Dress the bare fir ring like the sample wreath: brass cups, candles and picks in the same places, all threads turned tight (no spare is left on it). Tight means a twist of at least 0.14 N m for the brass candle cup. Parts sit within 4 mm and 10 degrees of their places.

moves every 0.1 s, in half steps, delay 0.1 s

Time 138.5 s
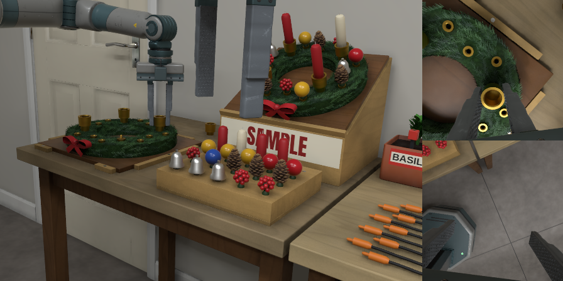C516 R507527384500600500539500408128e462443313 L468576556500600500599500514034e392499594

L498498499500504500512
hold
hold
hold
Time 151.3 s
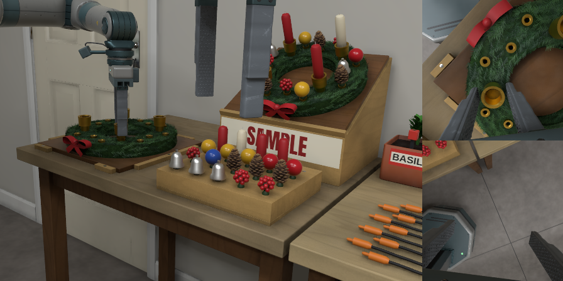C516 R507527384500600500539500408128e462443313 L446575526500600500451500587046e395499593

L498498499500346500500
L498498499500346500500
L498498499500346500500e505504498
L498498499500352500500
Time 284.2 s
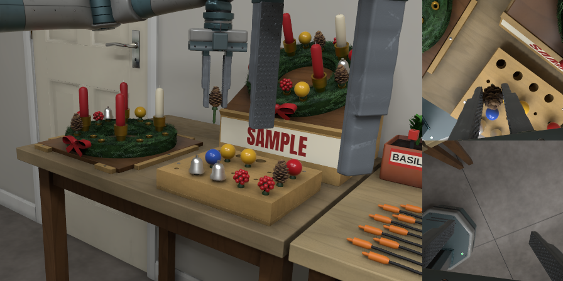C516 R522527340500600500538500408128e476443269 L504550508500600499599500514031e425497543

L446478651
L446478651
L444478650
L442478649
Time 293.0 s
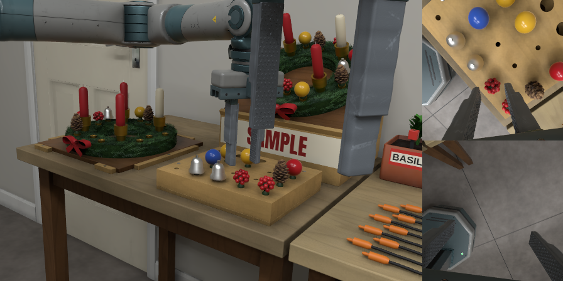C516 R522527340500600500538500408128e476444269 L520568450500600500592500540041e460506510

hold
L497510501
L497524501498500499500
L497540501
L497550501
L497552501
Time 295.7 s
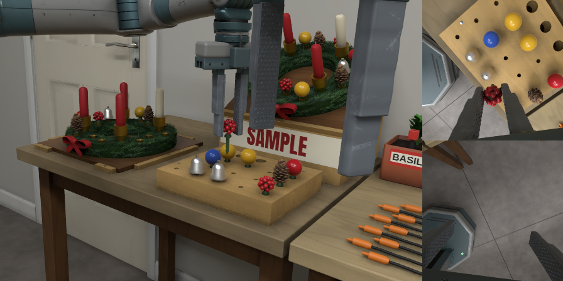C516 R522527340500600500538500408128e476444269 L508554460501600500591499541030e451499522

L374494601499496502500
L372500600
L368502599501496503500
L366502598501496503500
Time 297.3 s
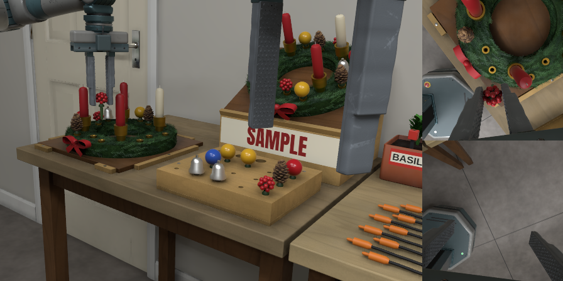C516 R521527340500600500538500408128e476444269 L434555519500600499588500547030e362501556

L452564573
L470556548
L484536526
hold
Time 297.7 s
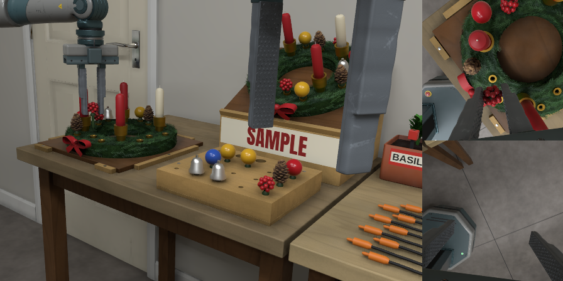C516 R522527340500600500538500408128e476444269 L427565530500600499588500548030e346502553

hold
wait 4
L499498497
L500498496
hold
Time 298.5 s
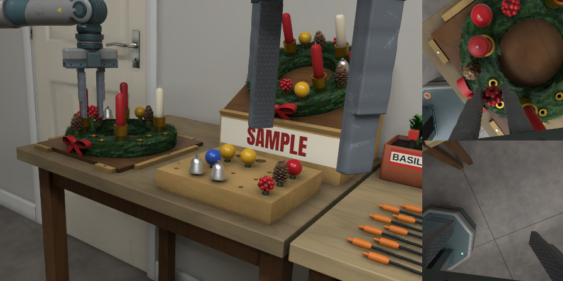C516 R522527340500600500538500408128e476444269 L426566531500600499588500548030e344502553

hold
hold
hold
L500506500
L500516500
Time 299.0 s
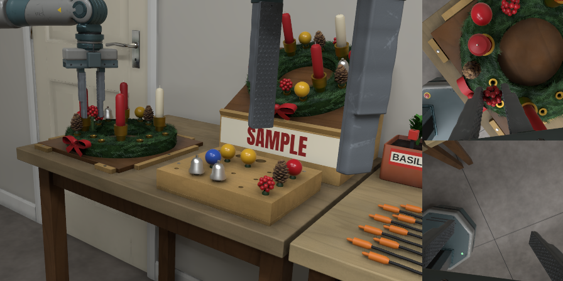C516 R522527340500600500538500408128e476444269 L426566531500600499588500548030e344502553

L500536500
L500552500
L498560499
L499556497
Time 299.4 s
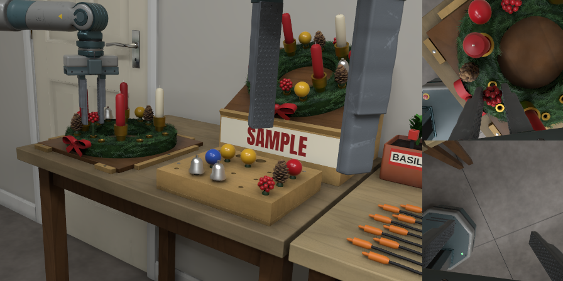C516 R522527340500600500538500408128e476444269 L427573531500600499588500548030e345503553

L499540497
hold
hold
hold
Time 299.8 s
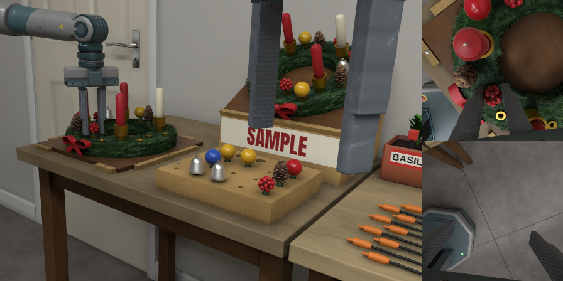C516 R522527340500600500538500408128e476444269 L427578531500600500588500548030e345504553

hold
L498502499500500500512
hold
hold
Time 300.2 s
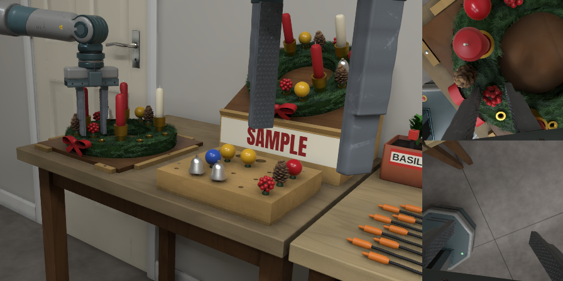C516 R522527340500600500538500408128e476444269 L427578531500600499588500548042e345504553

hold
L498494499
L499478497
L501458494
L502422481
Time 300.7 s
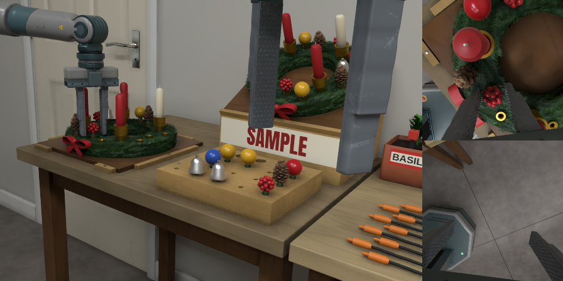C516 R522527340500600500538500408128e476444269 L427577531500600500588500548042e345504553

L506400463
Re503500503 L517410427502502501500e558488513
L530440393502504501500
L548472368502506501500
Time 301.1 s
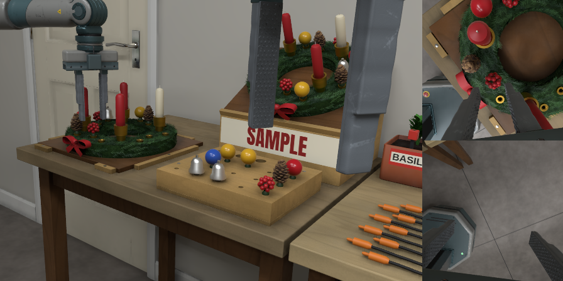C516 R521527340500600500538500408128e476444269 L428565526501600500588500548042e347503553

L564490362500508500500
L581498368499508502500
L597498377497510501500
L613498389498510499500e697504481
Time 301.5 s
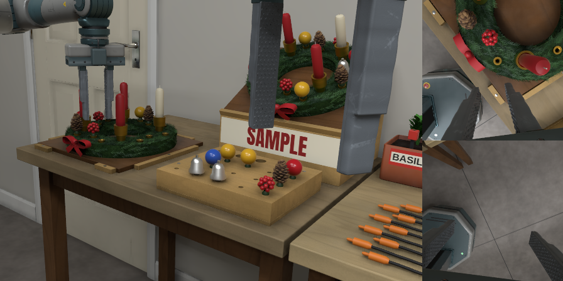C516 R522527340500600500538500408128e476444269 L439562504500600501590500544042e377504556

L624498400498510499500
L632500410500510500500
L636500416500510500500
L639500420499510497500
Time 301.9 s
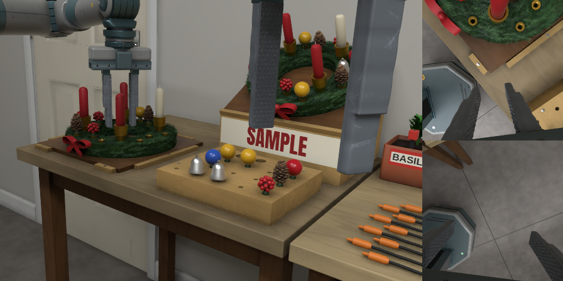C516 R522527340500600500538500408128e476444269 L458562489499600500592501539042e406504551

L640500422499510497500
L640500422499510497500
L639500420501508498500
L638500417501508498500e632496410
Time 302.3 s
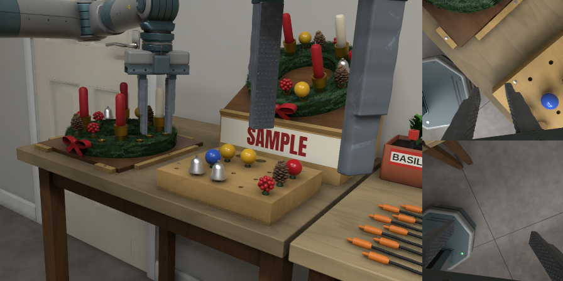C516 R522527340500600500538500408128e476444269 L480562478499600500594501535042e429505541

L635500414501510498500
L633500413499510497500
L630498409499510497500
L629498409499510497500
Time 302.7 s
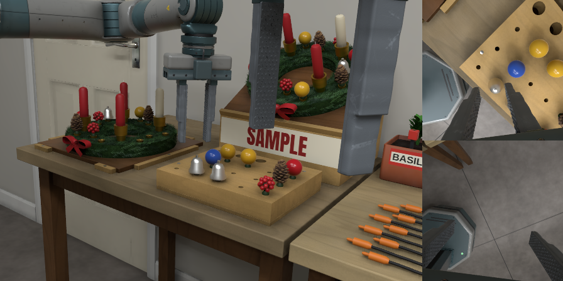C516 R522527340500600500538500408128e476443269 L498563466499600500595501531042e443505530

L626500405499510497500
L621508405500508496500
L613516408500506496500
L590524426
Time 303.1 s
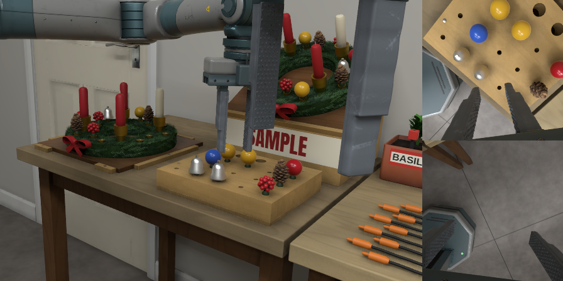C516 R522527339500600500538500408128e476443269 L520563450499600500597501525042e462504508

L563528447
L536522472501502498500
hold
L505504498
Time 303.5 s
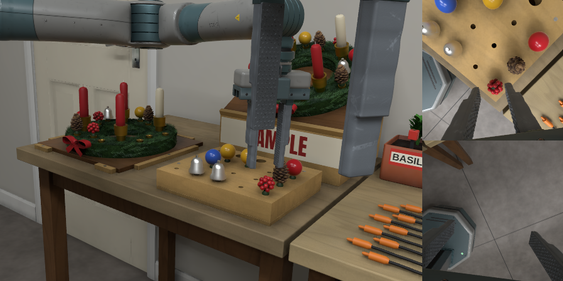C516 R522527339500600500538500408128e476443269 L530567442499600500597501524042e468506498

hold
L498500499
hold
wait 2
L497498503
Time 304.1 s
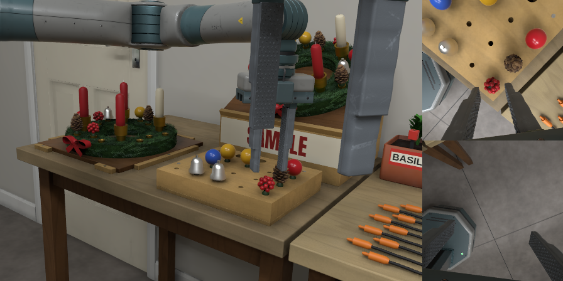C516 R522527339500600500538500408128e476443269 L531568441500600500597500524042e468506498

L496498505
hold
hold
hold
hold
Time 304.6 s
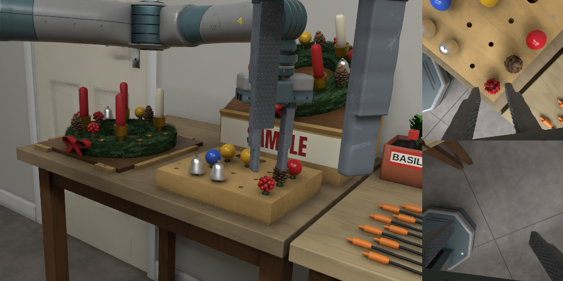C516 R522527340500600500538500408128e476443269 L531568442500600500597500524042e468506498

L497510501498500499500
L496522500
L496540500
L497548501
L497552503
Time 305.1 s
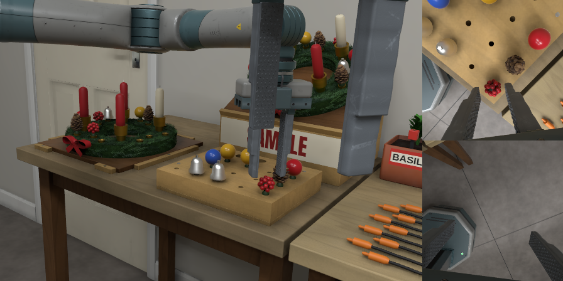C516 R522527340500600500538500408128e476443269 L530573442500600500597500524042e467509499

L497546503
L497532501
hold
hold
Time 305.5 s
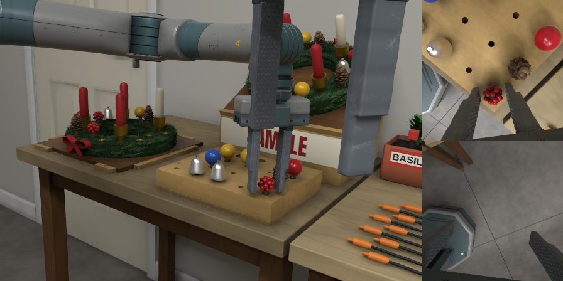C516 R522527340500600500538500408128e476443269 L530579442500600500597500524042e467512499

L497500501501500498460
L497500501501500498460
L497498501501500498462
hold
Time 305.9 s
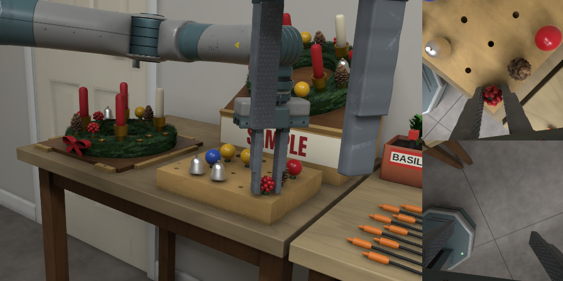C516 R522527339500600500538500408128e476443269 L531579442500600500597500524030e467512499

hold
L497488501
L497476501
L497458501
L497442501
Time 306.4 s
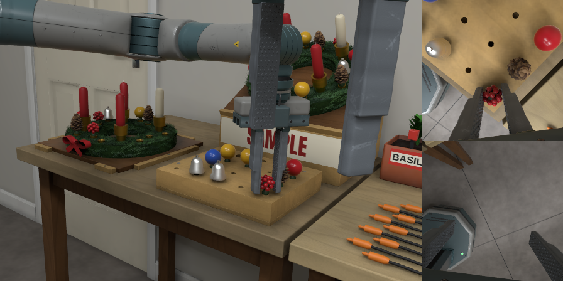C516 R522527340500600500538500408128e476443269 L531578442501600500597499524030e467512499

L497428501
L495424506
L483432532
L467444564499498502500
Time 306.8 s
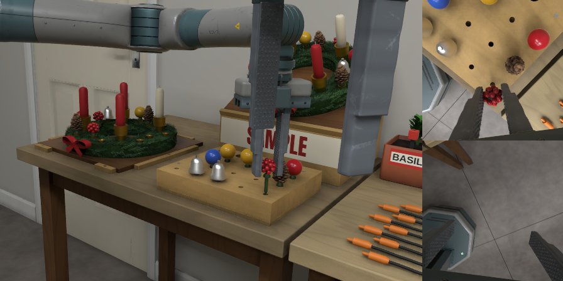C516 R522527339500600500538500408128e476443269 L530569442501600500597499524030e467506499

L451454599499496502500
L441460622499494502500
L436462638500492500500
L434464642500490500500
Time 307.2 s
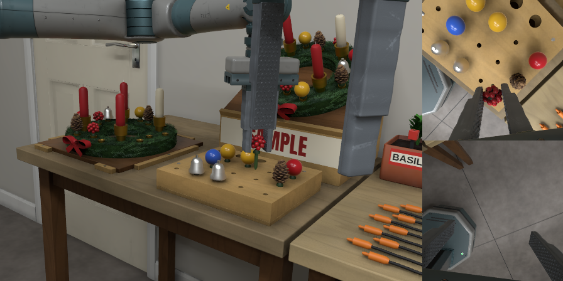C516 R522527340500600500538500408128e476443269 L524560456501600500597499526030e458502514

L434464643500490500500
L435466646499490502500
L436468647499490502500
L438470648499490502500
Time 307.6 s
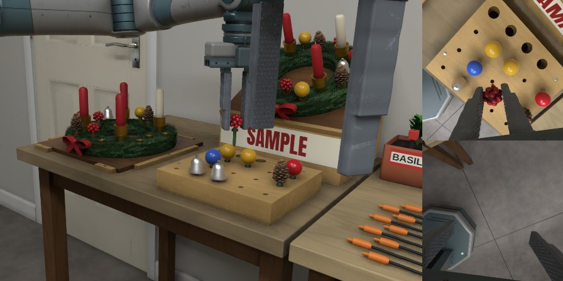C516 R522527340500600500538500408128e476444269 L515556475501600500595499530030e447500526

L440470648502492501500
L442470649502492501500
L444470650502490501500
L444470650500490500500
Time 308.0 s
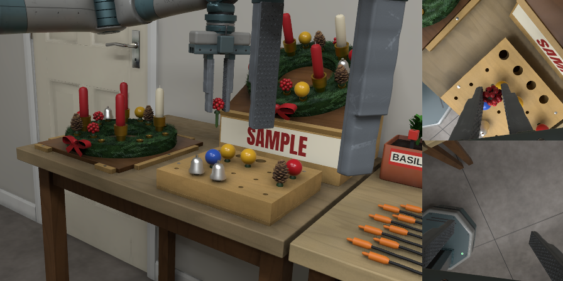C516 R522527340500600500538500408128e476444269 L505551500500600499594500535030e429499540

L444470650500490500500
L444470650500490500500
L442470649502490501500
L438470648502490501500
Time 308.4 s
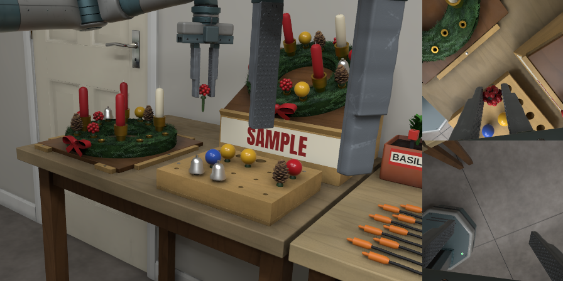C516 R522527340500600500538500408128e476444269 L498547520500600499592500539030e418498546

L433470645502490501500e419484529
L428472641502490501500
L419472637502492501500
L413474630500492500500
